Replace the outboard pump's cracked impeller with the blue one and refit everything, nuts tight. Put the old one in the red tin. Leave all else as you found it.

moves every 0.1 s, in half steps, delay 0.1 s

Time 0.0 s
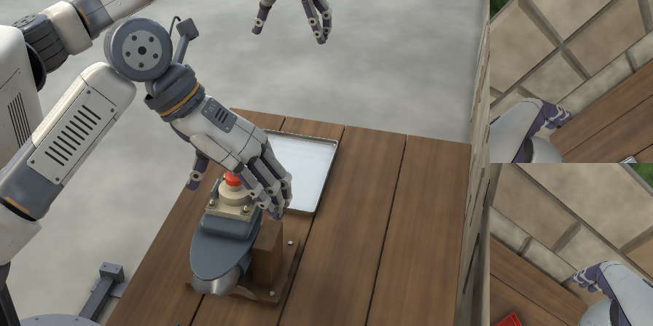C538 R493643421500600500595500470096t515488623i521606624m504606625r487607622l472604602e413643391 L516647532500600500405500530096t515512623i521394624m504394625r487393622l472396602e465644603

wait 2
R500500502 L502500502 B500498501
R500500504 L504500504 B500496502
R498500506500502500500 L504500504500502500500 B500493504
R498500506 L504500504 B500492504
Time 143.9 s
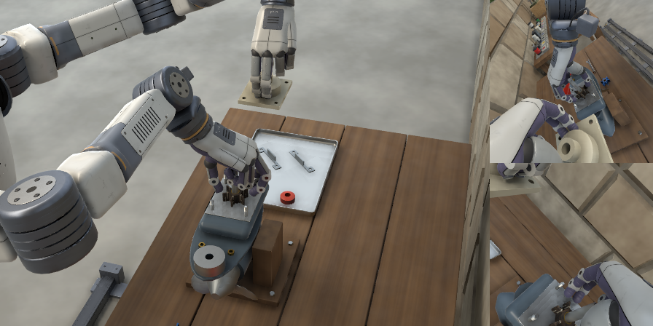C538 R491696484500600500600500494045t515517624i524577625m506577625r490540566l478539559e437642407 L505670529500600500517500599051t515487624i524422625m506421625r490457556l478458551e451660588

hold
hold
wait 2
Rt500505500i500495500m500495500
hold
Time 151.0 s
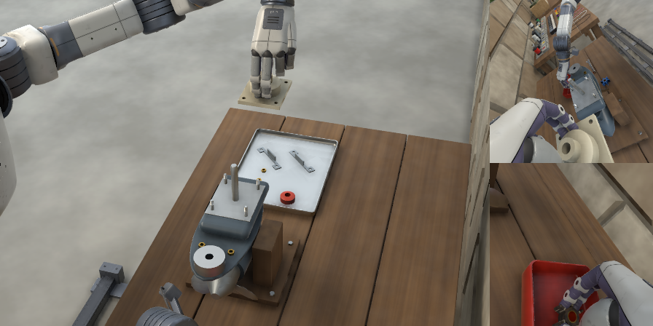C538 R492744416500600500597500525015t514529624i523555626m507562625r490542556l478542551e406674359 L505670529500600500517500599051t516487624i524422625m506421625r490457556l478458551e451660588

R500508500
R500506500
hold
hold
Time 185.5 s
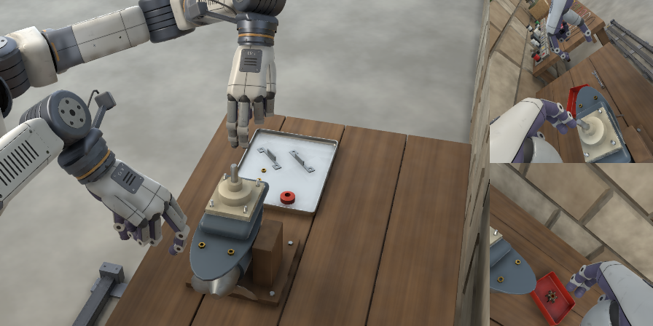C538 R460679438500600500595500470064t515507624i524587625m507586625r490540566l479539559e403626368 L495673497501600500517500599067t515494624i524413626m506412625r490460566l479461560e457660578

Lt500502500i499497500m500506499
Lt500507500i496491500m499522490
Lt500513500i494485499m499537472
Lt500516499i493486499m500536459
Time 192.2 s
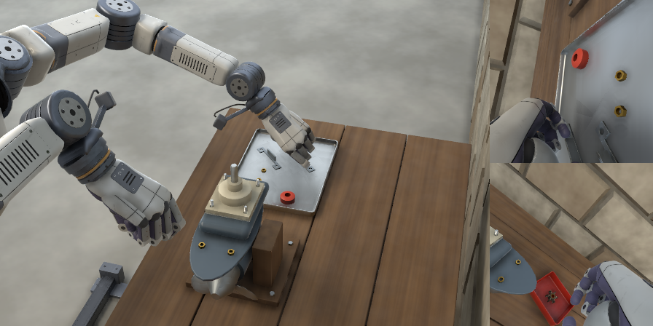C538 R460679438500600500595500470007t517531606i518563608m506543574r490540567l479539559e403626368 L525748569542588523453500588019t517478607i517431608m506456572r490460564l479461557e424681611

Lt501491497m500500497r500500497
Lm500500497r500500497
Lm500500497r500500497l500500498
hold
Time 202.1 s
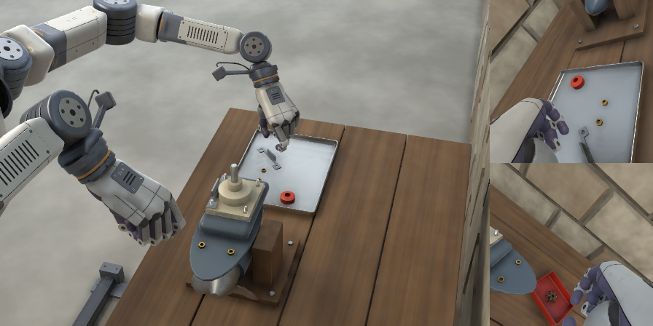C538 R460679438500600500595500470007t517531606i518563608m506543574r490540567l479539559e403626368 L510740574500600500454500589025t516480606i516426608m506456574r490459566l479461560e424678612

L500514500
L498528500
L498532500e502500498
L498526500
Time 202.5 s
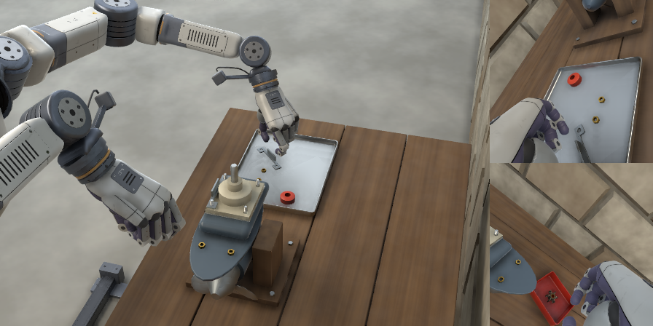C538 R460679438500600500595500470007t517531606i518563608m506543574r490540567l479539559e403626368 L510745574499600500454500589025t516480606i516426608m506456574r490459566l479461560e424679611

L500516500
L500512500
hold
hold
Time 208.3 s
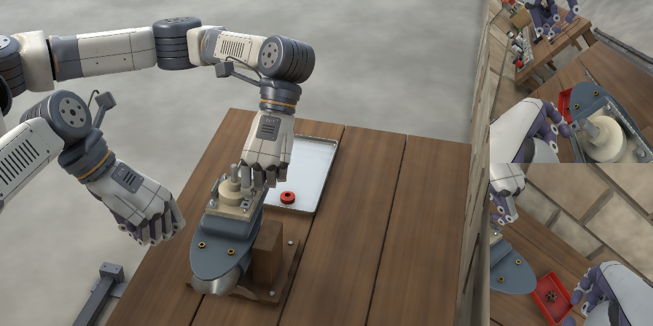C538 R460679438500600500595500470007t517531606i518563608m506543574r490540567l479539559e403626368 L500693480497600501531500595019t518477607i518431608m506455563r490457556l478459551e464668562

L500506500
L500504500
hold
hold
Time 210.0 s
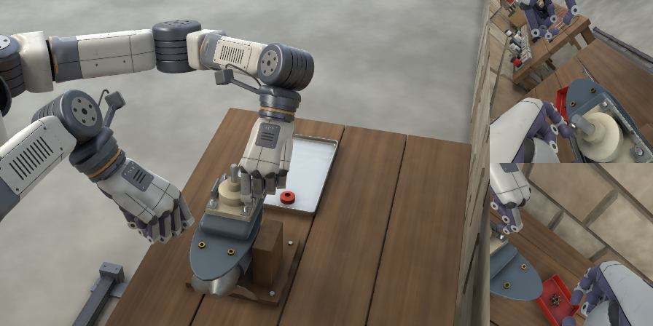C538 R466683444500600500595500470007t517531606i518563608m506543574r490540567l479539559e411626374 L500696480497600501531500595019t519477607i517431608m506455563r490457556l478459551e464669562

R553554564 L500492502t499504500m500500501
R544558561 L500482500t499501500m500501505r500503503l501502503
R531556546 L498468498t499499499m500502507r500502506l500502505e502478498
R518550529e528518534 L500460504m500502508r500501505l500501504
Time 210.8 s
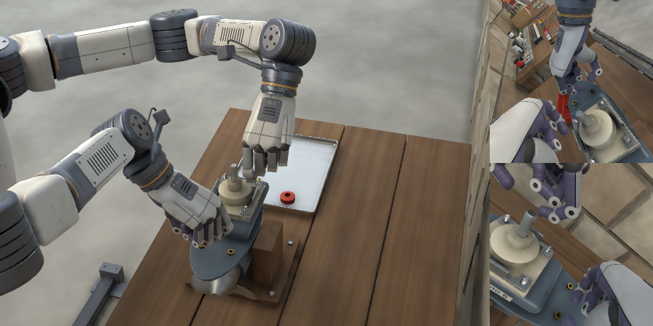C538 R476702459500600500595500470007t517531606i518563608m506543574r490540567l479539559e426633390 L502688492498600501531500595024t517480607i516426607m506456573r490460563l478461558e461666569

L515508603500498502500m500500501r500500502e474502562
L513516595500492502500r500500502
L507524574500480500500r500500502
L504534556500468498500
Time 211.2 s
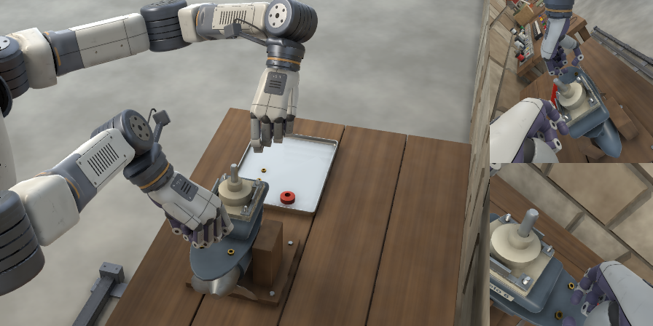C538 R476702459500600500595500470007t517531606i518563608m506543574r490540567l479539559e426633389 L504692512497600500524500597024t517480607i516426607m506456574r490460565l479461559e455668582

L501542546502462498500
L501546542502462500500
L499548540500462500500
L499550542500462500500
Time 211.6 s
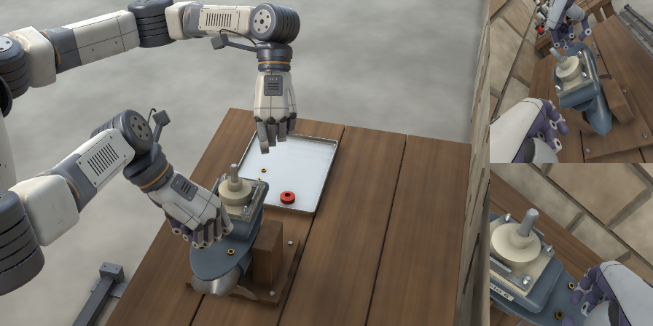C538 R476702459500600500595500470007t517531606i518563608m506543574r490540567l479539559e426633389 L504701522497600500495499600024t517480607i516426607m506456574r490460566l479461559e446672594

L499550542500462498500
L499548540500462498500
L499548540500462500500
L499550542500462500500
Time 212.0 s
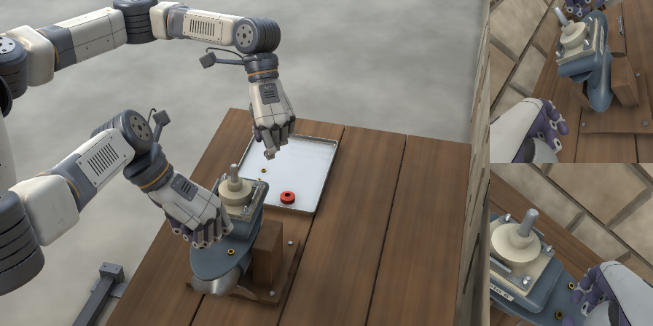C538 R476702459500600500595500470007t517531606i518563608m506543574r490540567l479539559e426633389 L504712531498600500467499594024t517480607i516426607m506456574r490460566l479461559e436674604

L501550542500462498500
L501548542500462498500
L499548540502462500500
L499548540502462500500
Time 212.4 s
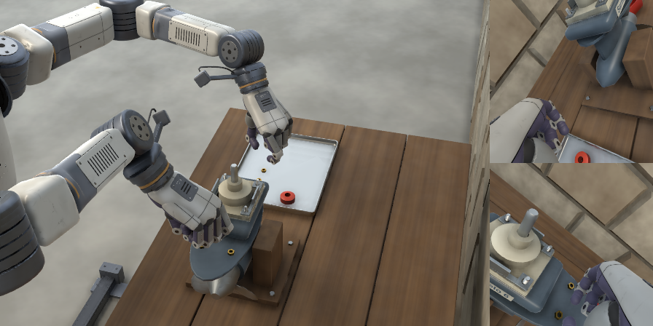C538 R476702459500600500595500470007t517531606i518563608m506543574r490540567l479539559e426633389 L504723540498600500441499581024t517480607i516426607m506456574r490460566l479461559e427675610

L499548540500462498500
L499548542500462498500
L499548542500464498500
L501546538500466498500
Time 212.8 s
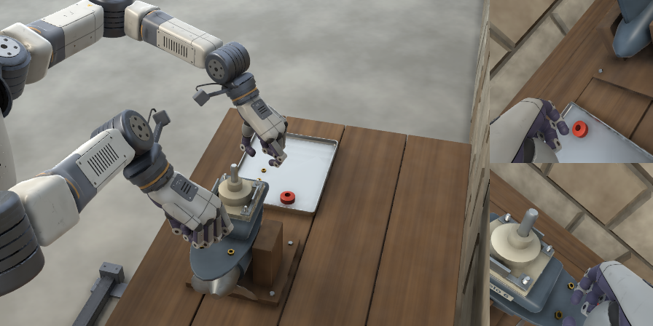C538 R476702459500600500595500470007t517531606i518563608m506543574r490540567l479539559e426633389 L504733549500600499421500561024t517480607i516426607m506456574r490460566l479461559e421674614

L500540532502470500500
L500532522502478500500
L499534512500488500500
L500538506e504504498
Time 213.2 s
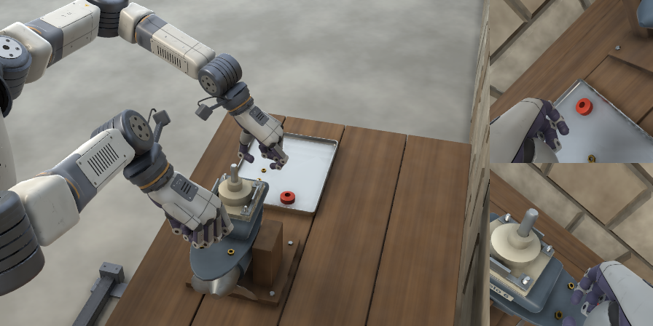C538 R476702459500600500595500470007t517531606i518563608m506543574r490540567l479539559e426633389 L503742554500600500412500547024t517480607i516426607m506456574r490460566l479461559e418675615

L500526502e506498498
hold
hold
hold
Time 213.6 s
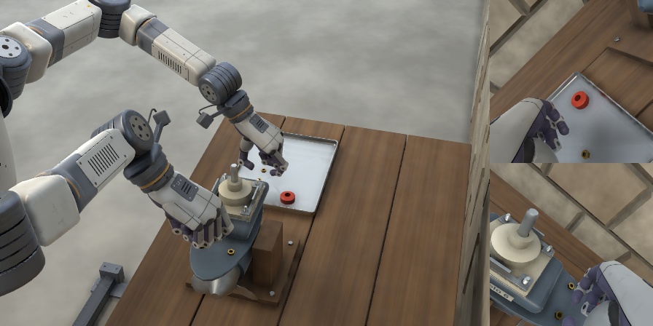C538 R476702459500600500595500470007t517531606i518563608m506543574r490540567l479539559e426633389 L503745554500600500412500547024t517480607i516426607m506456574r490460566l479461559e419675615

hold
hold
R502506502500506500500
R502510504498512500500
R502512504498514500500
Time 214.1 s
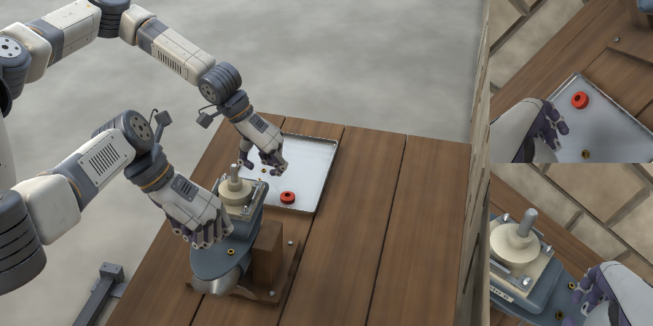C538 R477703459500600500594500466007t517531606i518563608m506543574r490540567l479539559e428633391 L503745554500600500412500547024t517480607i516426607m506456574r490460566l479461559e419675615

R502512504500514500500
R500514502
R500516500500504500500 L500500498
R500514500
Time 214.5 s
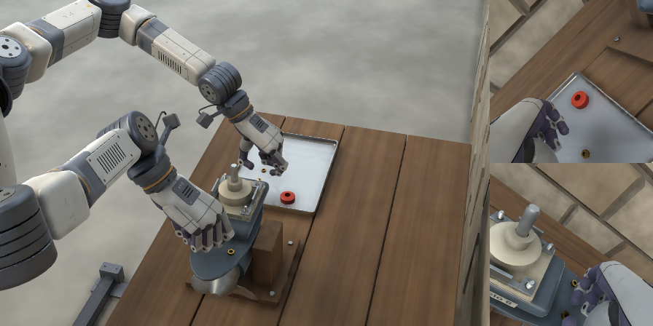C538 R477706460500600500591500459007t517531606i518563608m506543574r490540567l479539559e429635394 L503745554500600500412500547024t517480607i516426607m506456574r490460566l479461559e419675615

R500510500
R500506500
hold
hold
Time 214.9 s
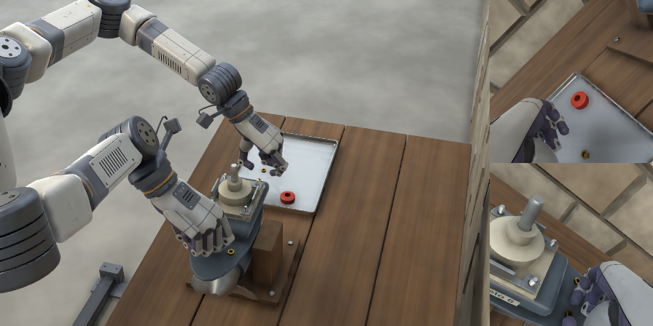C538 R477707460500600500591500459007t517531606i518563608m506543574r490540567l479539559e430635394 L503745554500600500412500547024t517480607i516426607m506456574r490460566l479461559e419675615

Rt500505500i500495500
hold
Ri500495500
Ri501495500
Ri501495500
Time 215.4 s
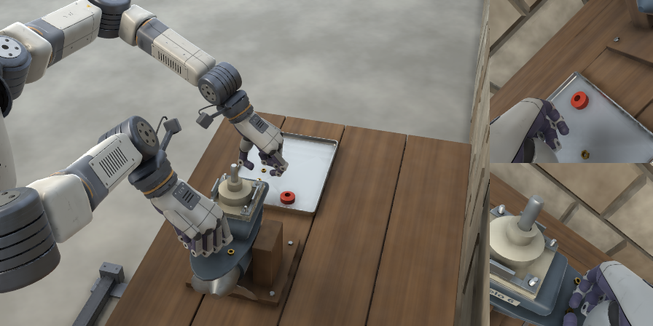C538 R477707460500600500591500459000t517536606i518557608m506543574r490540567l479539559e430635394 L503745554500600500412500547024t517480607i516426607m506456574r490460566l479461559e419675615

Rt500501500i501495499
Rt500499499i500498498m500500499r500500499
Rt500503497i500497497m500500497r500500497l500501498
Rt501504497i501496497l501500497
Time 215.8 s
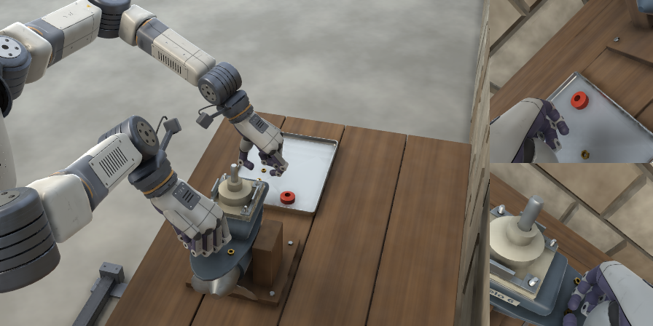C538 R477707460500600500591500459000t517534606i519555608m506543573r490540566l479539559e430635394 L503745554500600500412500547024t517480607i516426607m506456574r490460566l479461559e419675615

Ri501497498m500500497r500500497
Rt501506498i501495498m500500497r500500497l501500497
Rm500500497r500500497
Rm500500497r500500497l500500498
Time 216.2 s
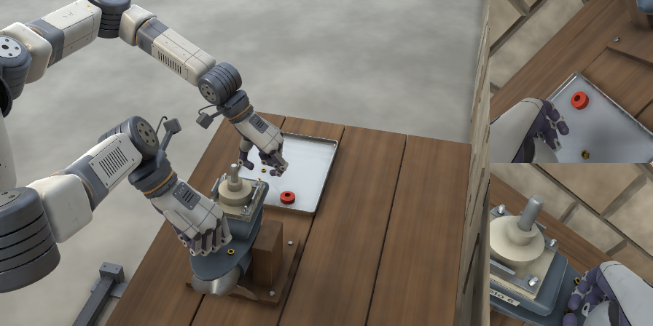C538 R477707460500600500591500459000t518535606i519555608m506543569r490540562l479539555e430635394 L503745554500600500412500547024t517480607i516426607m506456574r490460566l479461559e419675615

Rm500500497r500500497l500500498 Lt501494500i501506501
R500494500 Lt500494500i500502500
R500488500i501494497m500500497r500501497l500501498 Lt500496499i501503499m500500499r500500499l500500499
R500482500 Lt500493500i500505500m500501500r500500501l500499500
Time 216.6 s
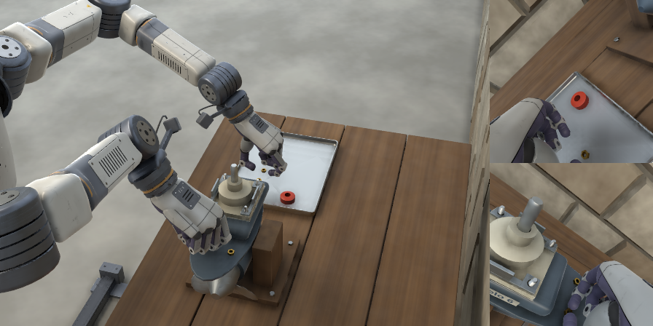C538 R477706460500600500591500459000t518535606i519555608m506543566r491540559l479540553e429635394 L503745554500600500412500547017t517475607i517430607m506456574r490460566l479461559e419675615

R500476502 Li500505500m500501500l500500501
R501470508500508500500m500501498r499501499l500501499 Lt500499500i500504501m500500501r500500501l500500501
R501464514500516500500 Lt501500500i500504500
R502452522500522500500 Lm500499500
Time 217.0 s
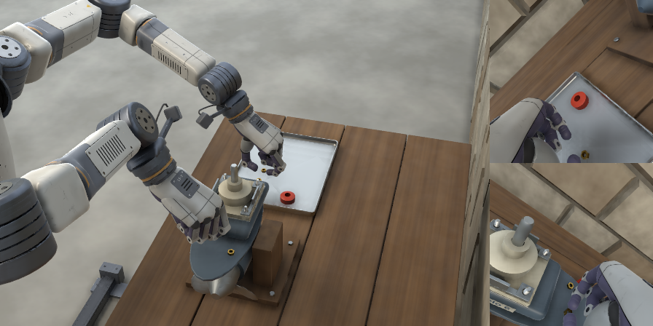C538 R477700461500600500589500454000t518535606i519555608m506544563r490541557l479541552e429632396 L503745554500600500412500547010t517471607i517435608m506457574r490460566l479461560e419675615

R504444530500528500500t501506497m500501499r500501499l500501499 Lt500498500
R509460543500532500500 Lt500499499i501503499r500500499l500500499
R514480553500532500500 Lt500495498i501506498m500500497r500500497l500500498
R516498551500526500500 Lt500499499i500502499m500500501r500500499l501500500
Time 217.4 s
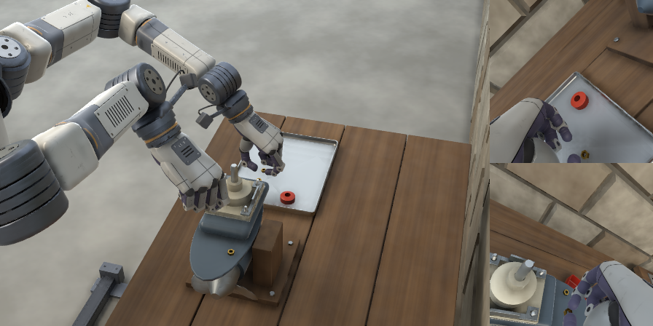C538 R479691470500600500576500435000t518535606i519555608m506545563r490542556l478542551e432628410 L503745554500600500412500547006t518469606i518439607m506456573r490460565l478461559e419675615

R515504541500520500500 Lt500500501i500499501m500500501r500500501l500500501
R508512522 Ll500500501
R502518506 Li500498501
R500518500
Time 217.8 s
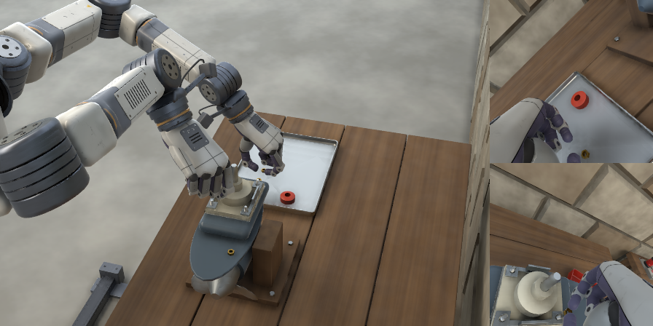C538 R481693476500600500570500428000t518535606i519555608m506545563r490542556l478542551e434630417 L503745554500600500412500547007t518469607i518438608m506456574r490460566l478461560e419675615

R500512498500500500500
R500506500
hold
hold
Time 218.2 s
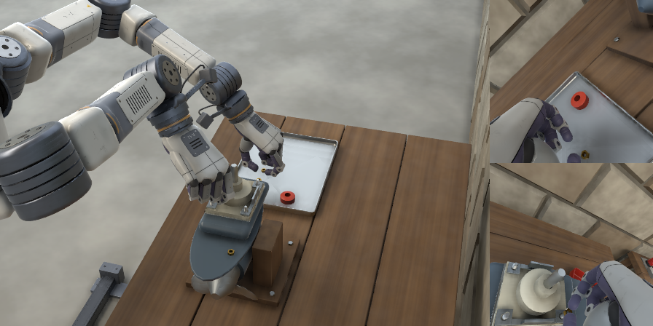C538 R480695476500600500570500428000t518535606i519555608m506545563r490542556l478542551e435630418 L503745554500600500412500547007t518469607i518437608m506456574r490460566l478461560e419675615

hold
R500502498
R500504498
R500506498
R500508500
hold
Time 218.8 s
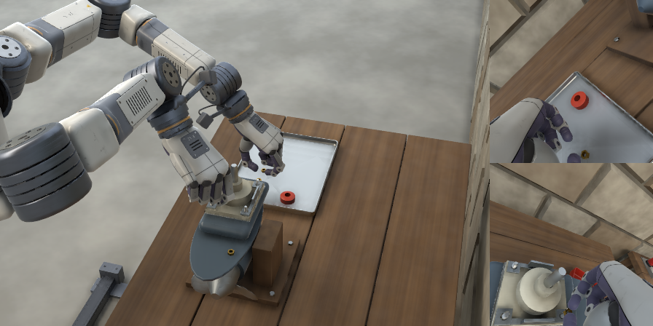C538 R480696476500600500570500428000t518535606i519555608m506545563r490542556l478542551e435631417 L503745554500600500412500547007t518469607i518437608m506456574r490460566l478461560e419675615

hold
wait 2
R500500502
hold
hold
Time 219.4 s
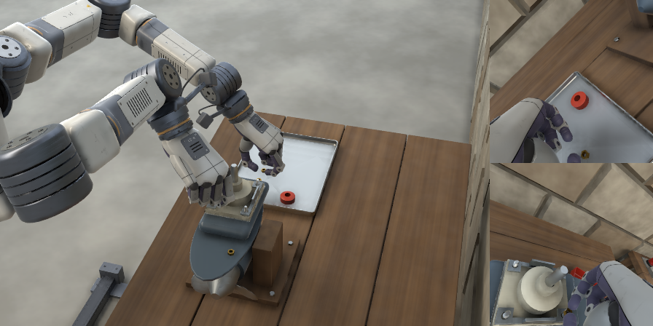C538 R480697476500600500570500428000t518535606i519555608m506545563r490542556l478542551e435631418 L503745554500600500412500547007t518469607i518437608m506456574r490460566l478461560e419675615

R500504500
hold
R500504500
hold
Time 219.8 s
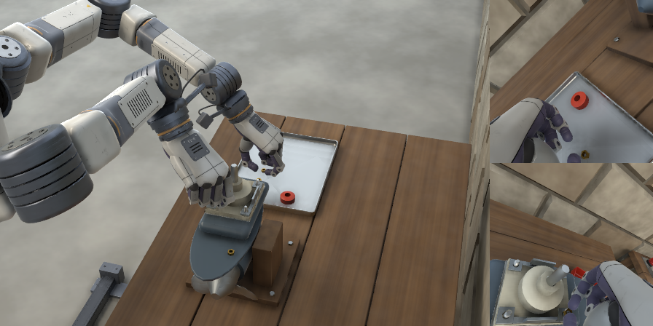C538 R480697476500600500570500428000t518535606i519555608m506545563r490542556l478542551e435631418 L503745554500600500412500547007t518469607i518437608m506456574r490460566l478461560e419675615

hold
hold
Rt500503498i500497498
Rt500499500i500499500
Rt500498500i500502500
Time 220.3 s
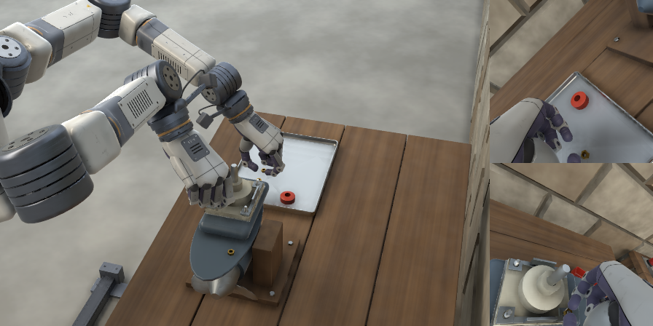C538 R480697476500600500570500428000t518535606i519555608m506545563r490542556l478542551e435631418 L503745554500600500412500547007t518469607i518437608m506456574r490460566l478461560e419675615

Rt500495500i500505500
Rt500497500i499507500m500500501r500500501l500500501
Rt500499500m500499505r500498503l500499501
Rt500501500i500502499m500498507r500498506l501498505
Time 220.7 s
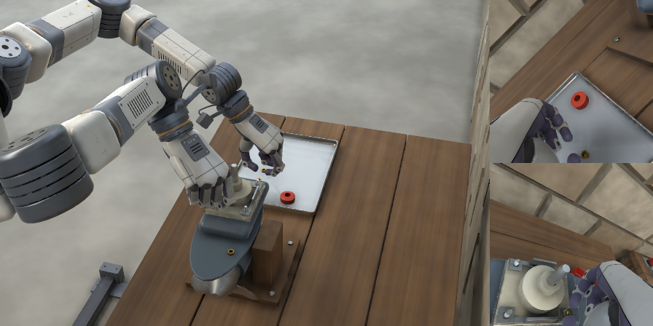C538 R480697476500600500570500428006t518531606i518561608m506545563r490542557l478542551e435631418 L503745554500600500412500547007t518469607i518437608m506456574r490460566l478461560e419675615

Ri500500499m500498508l500499503
Rm500500506l501499506
Rm500501504r500500502
R500502500500492500500m500500502r500500502l501499504
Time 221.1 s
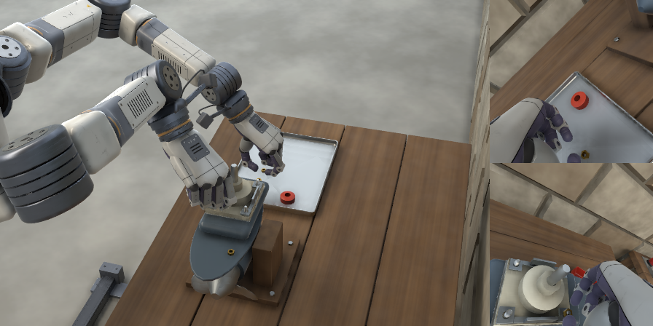C538 R480697476500600500570500428005t518532606i518562608m506543572r490540562l479540557e435631418 L503745554500600500412500547007t518469607i518437608m506456574r490460566l478461560e419675615

R500506502500480500500m500500502r500500502
R500506500500476500500r500500502
R500504500500480500500r500500502
R499504492500488500500
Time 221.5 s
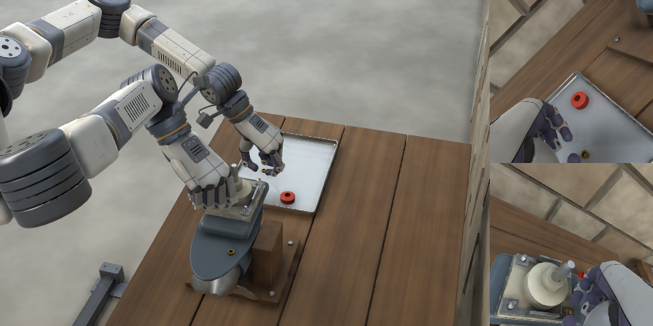C538 R480698476500600500579500438005t518532606i518562608m506543574r490540565l479539559e435632414 L503745554500600500412500547007t518469607i518437608m506456574r490460566l478461560e419675615

R500502476500494500500
R507500483
R523500514
R519500539
